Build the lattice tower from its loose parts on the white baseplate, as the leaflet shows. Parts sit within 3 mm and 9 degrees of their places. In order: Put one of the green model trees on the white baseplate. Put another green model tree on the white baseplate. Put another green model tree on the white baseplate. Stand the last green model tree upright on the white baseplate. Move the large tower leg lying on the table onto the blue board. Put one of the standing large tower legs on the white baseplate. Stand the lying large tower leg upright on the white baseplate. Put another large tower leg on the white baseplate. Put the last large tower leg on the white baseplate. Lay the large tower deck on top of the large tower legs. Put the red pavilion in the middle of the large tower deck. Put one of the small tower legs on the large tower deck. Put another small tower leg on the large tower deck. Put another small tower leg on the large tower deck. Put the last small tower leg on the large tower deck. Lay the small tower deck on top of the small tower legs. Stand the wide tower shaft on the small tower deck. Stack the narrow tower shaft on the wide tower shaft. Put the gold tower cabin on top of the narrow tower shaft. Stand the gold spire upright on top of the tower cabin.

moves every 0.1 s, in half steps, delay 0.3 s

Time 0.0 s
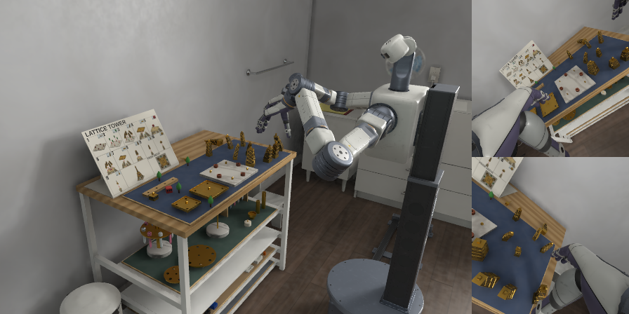C523 R551645721500600500417500556096t515488623i521606624m504606625r487607622l472604602e639629745 L540623607500600500583500444096t515512623i521394624m504394625r487393622l472396602e575617523

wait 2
Ri501500500r500489501l500498501
Ri502500500m501500500r500458494l502476507
Ri502500500m502500500r502437467l506446496
Rm502500500r503450448l507440468
Rl505463455
Rl501490465
Rl500500486
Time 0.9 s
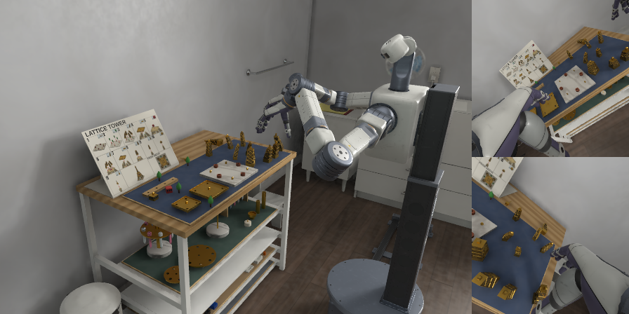C523 R551645721500600500417500556096t515488623i523605624m505606625r488561613l474576609e639629745 L540623607500600500583500444096t515512623i521394624m504394625r487393622l472396602e575617523

Rr500501495l500501495
Rl500500497 B500503503
B500510511
B500521521
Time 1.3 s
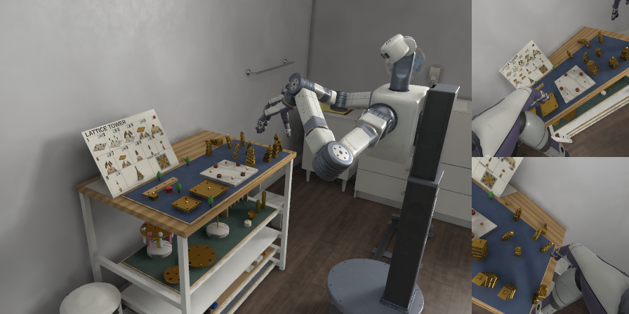C523 R551645721500600500417500556096t515488623i523606624m506606625r490539571l478539563e639629745 L540623607500600500583500444096t515512623i521394624m504394625r487393622l472396602e575617523

B500532532
B501543542
B503552551
B505559558
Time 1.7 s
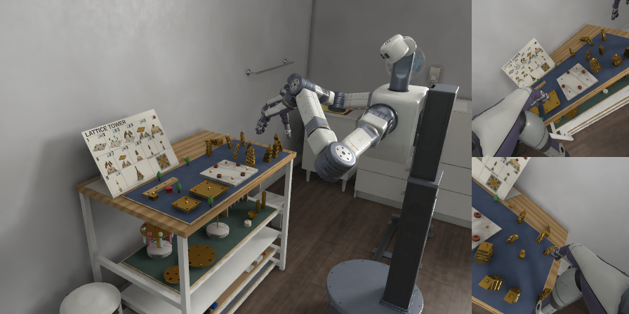C523 R547645715500600500416500554096t515488623i523606624m506606625r490540566l478539560e633629741 L539623601500600500584500446096t515512623i521394624m504394625r487393622l472396602e576617517

B508564564
B511568567
B514569569
B518566568
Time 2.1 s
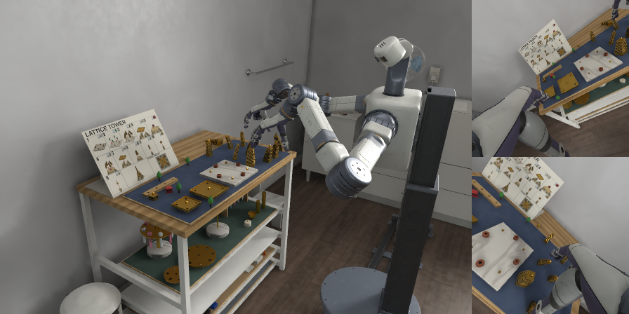C523 R524645679500600500409500541096t515488623i523606624m506606625r490540566l478539560e606629718 L531623565500600500591500459096t515512623i521394624m504394625r487393622l472396602e580617487

B521564566
B522558561
B522552556
B521544549
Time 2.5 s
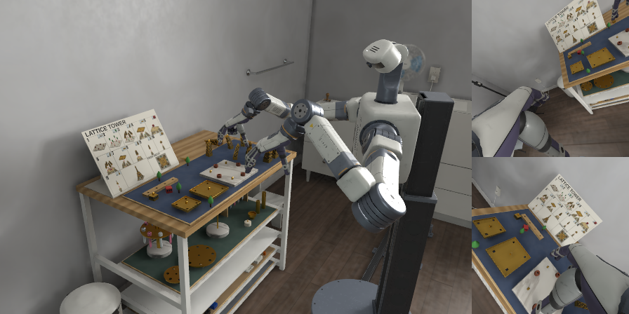C523 R499645633500600500403500525096t515488623i523606624m506606625r490540566l478539560e569629680 L526623521500600500597500475096t515512623i521394624m504394625r487393622l472396602e589617450

B520536541
B515525530
B510517520
B505507509
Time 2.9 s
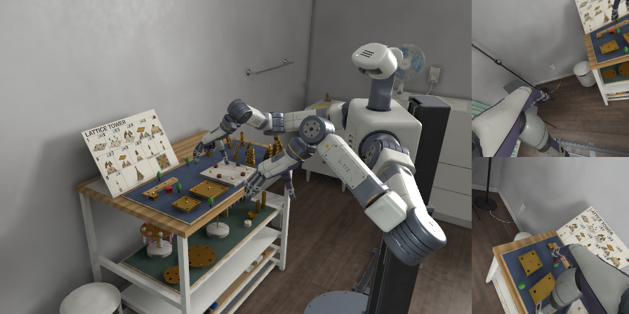C523 R477645581500600500400500506096t515488623i523606624m506606625r490540566l478539560e540629646 L525624476500600501600500494096t515512623i521394624m504394625r487393622l472396602e598617422

hold
hold
hold
hold
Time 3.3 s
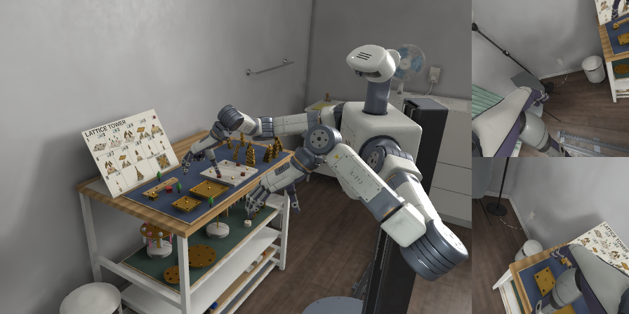C523 R470645563500600501400500500096t515488623i523606624m506606625r490540566l478539560e529629633 L525624462500600501600500500096t515512623i521394624m504394625r487393622l472396602e602617413

hold
hold
hold
hold
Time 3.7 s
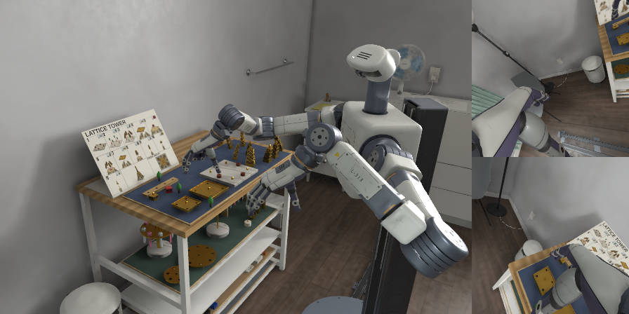C523 R471645564500600500400500500096t515488623i523606624m506606625r490540566l478539560e530629633 L525623463500600500600500500096t515512623i521394624m504394625r487393622l472396602e602617413

hold
hold
R496506520500502500500t500510501i500486501m500489500
R490510543500506500500t500512501i500485501m500488500
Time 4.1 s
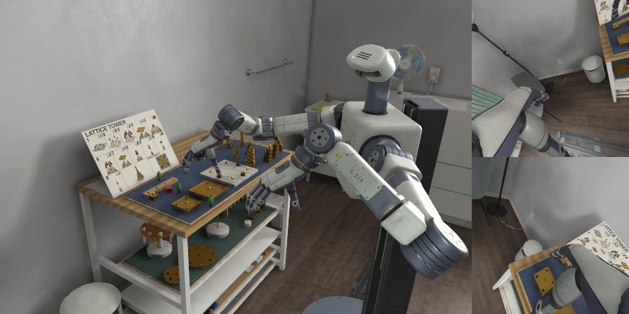C523 R471645564500600500400500500096t515488623i523606624m506606625r490540566l478539560e530629633 L525623463500600500600500500096t515512623i521394624m504394625r487393622l472396602e602617413

R483518573500510500500t500514501i500488500m500488500
R479522590500512500500t500512500i501489500m500488500
R476526606500516500500t500512500i501488500m500488500
R473528612500516500500t500512500i500488500m500488500
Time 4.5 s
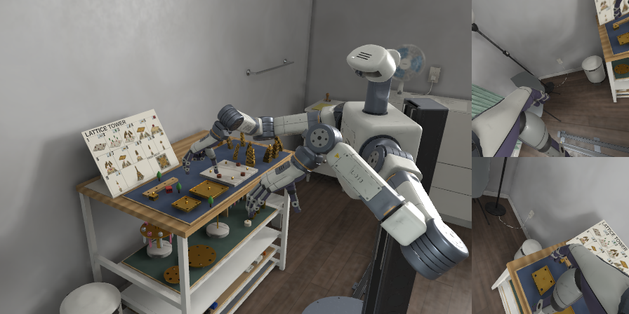C523 R470646566500600500400500501090t515494624i523596626m506600625r490540566l478539560e531630636 L525623463500600500600500500096t515512623i521394624m504394625r487393622l472396602e602617413

R473528616500516500500t500511500i500489500m500488500e536508564
R473530618500516500500t500510500i500495500m500490500e536502562
R473528618500518500500t500502500i500496500m500495500
R473530616500518500500t500502500m500497500
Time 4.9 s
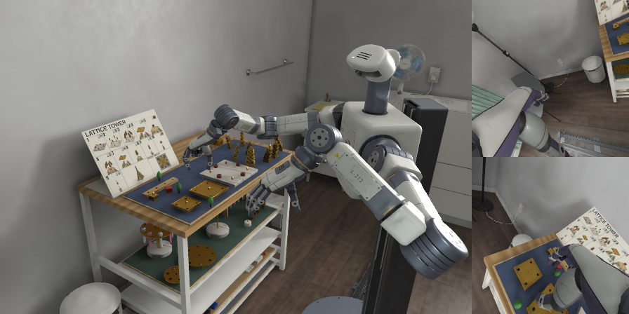C523 R465651586500600500401500511055t515511624i524579625m506583625r490540566l478539560e536633647 L525623463500600500600500500096t515512623i521394624m504394625r487393622l472396602e602617413

R473528616500516500500i500498500
R473528616500516500500t500509499i499495499m500495499r500500498l501501498
R473528616500516500500t500503500i500499500m500498500r500500499l501500500
R473528616502516502500i500501500m500501500r500500501e525496530
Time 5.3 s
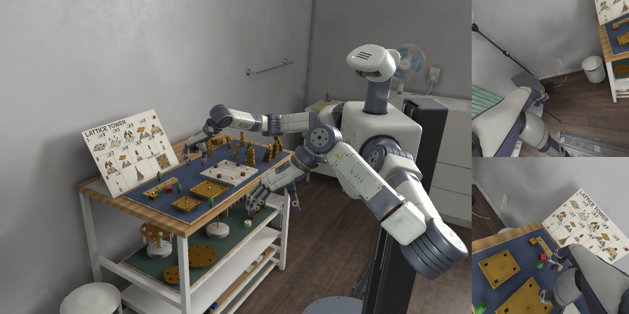C523 R461656606500600500402500521040t515518625i524573625m506574625r490540566l478539560e543633658 L525623463500600500600500500096t515512623i521394624m504394625r487393622l472396602e602617413

R475528614502516502500t500498500r500500501l500500501e520494526
R475530614502516500500e516494520
R473530614500518500500t500499500i500501500
R473528618500518500500
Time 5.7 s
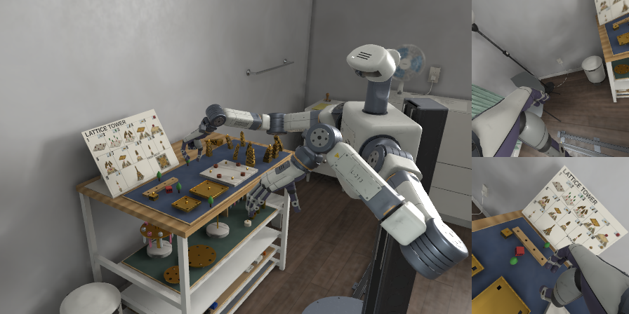C523 R455662632500600500405500532033t515523624i524571625m506571625r490540566l479539559e548634664 L525623463500600500600500500096t515512623i521394624m504394625r487393622l472396602e602617413

R473528616500516502500
R473528614500516502500
R474528610502516502500
R477528600502516500500
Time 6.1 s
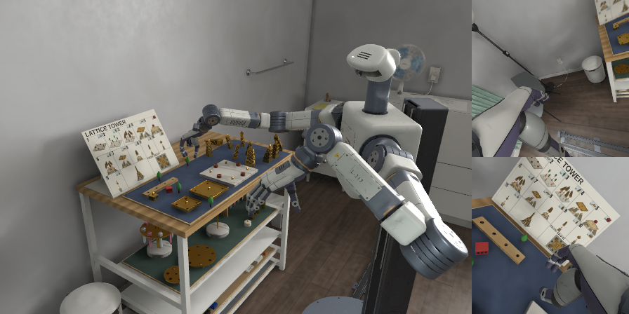C523 R449668655501600500410501543036t515521624i524572625m506573625r490540566l479539560e551633667 L525623463500600500600500500096t515512623i521394624m504394625r487393622l472396602e601617413

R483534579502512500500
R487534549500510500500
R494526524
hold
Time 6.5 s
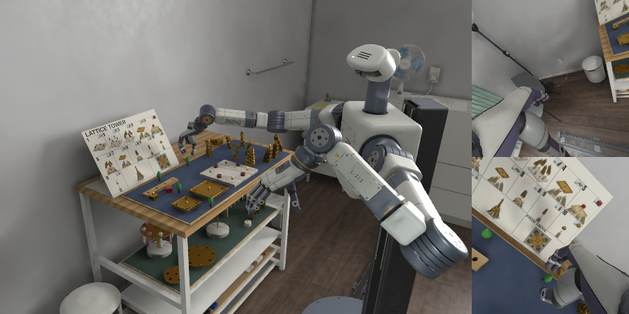C523 R445673674500600500414500551036t515521624i524572625m506573625r490540566l479539560e548632665 L525623463500600500600500500096t515512623i521394624m504394625r487393622l472396602e601617413

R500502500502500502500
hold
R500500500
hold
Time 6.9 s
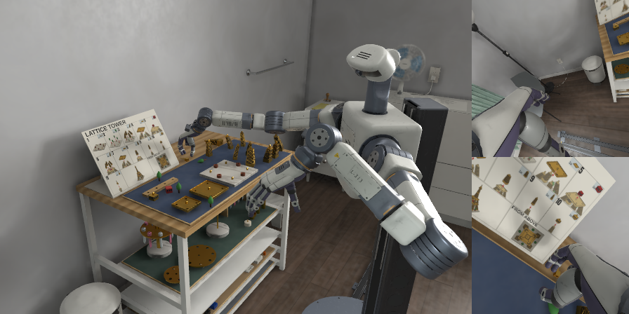C523 R443678683501600499417501556036t515521624i524572625m506573625r490540566l479539560e546632662 L525623463500600500600500500096t515512623i521394624m504394625r487393622l472396602e601617413

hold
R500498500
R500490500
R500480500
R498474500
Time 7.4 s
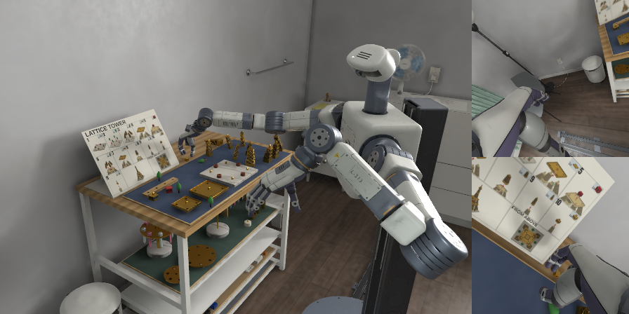C523 R443678683500600500417500556036t515521624i524572625m506573625r490540566l479539560e546632663 L525623463500600500600500500096t515512623i521394624m504394625r487393622l472396602e601617413

R500476500
R500484500
hold
hold
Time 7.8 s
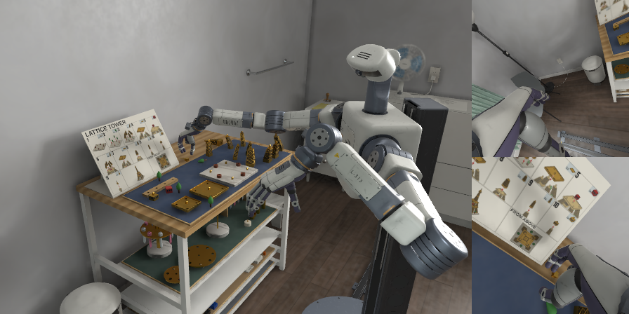C523 R443676683500600500417500556036t515521624i524572625m506573625r490540566l479539560e546631663 L525623463500600500600500500096t515512623i521394624m504394625r487393622l472396602e601617413

hold
hold
B500500504
B500500516
B500500533
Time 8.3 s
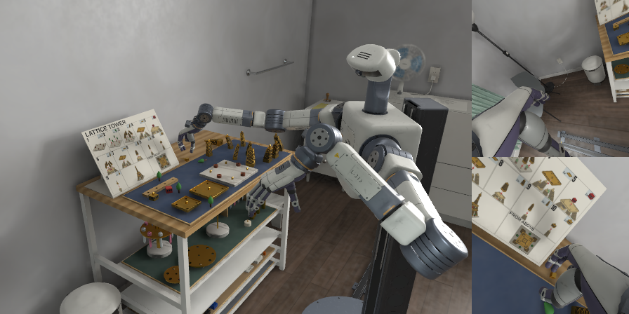C523 R443673683500600500417500556036t515521624i524572625m506573625r490540566l479539560e546630663 L525623463500600500600500500096t515512623i521394624m504394625r487393622l472396602e601617413

B500500550
B500500562
R500498496 B500500569
B500500569
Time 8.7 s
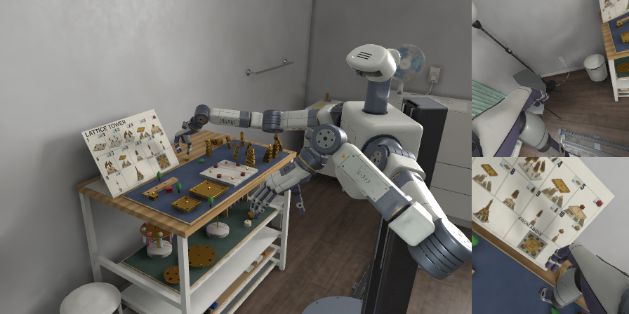C523 R439673678500600500416500554036t515521624i524572625m506573625r490540566l479539560e542630660 L528623460500600500600500503096t515512623i521394624m504394625r487393622l472396602e608617412

B500500566
R500500502 B500500558
B500500544
B500500525
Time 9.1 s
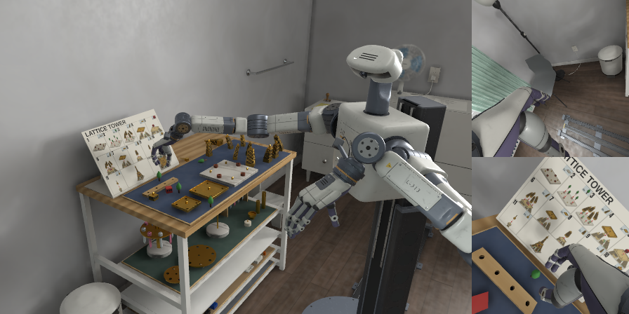C523 R420673642500600500407500538036t515521624i524572625m506573625r490540566l479539560e523630642 L546623444500600500598500521096t515512623i521394624m504394625r487393622l472396602e634617411

hold
hold
hold
hold
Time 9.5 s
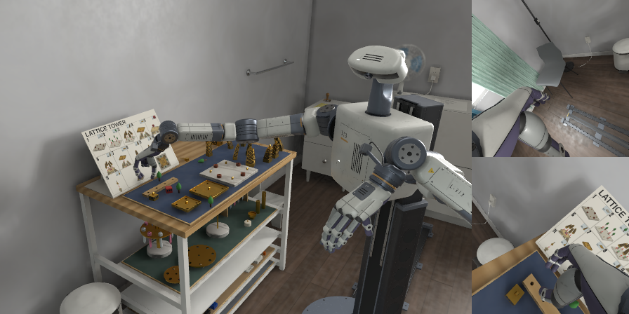C523 R409673608500600500403500523036t515521624i524572625m506573625r490540566l479539560e512630627 L564624432500600500593500536096t515512623i521394624m504394625r487393622l472396602e653617413

hold
hold
hold
hold
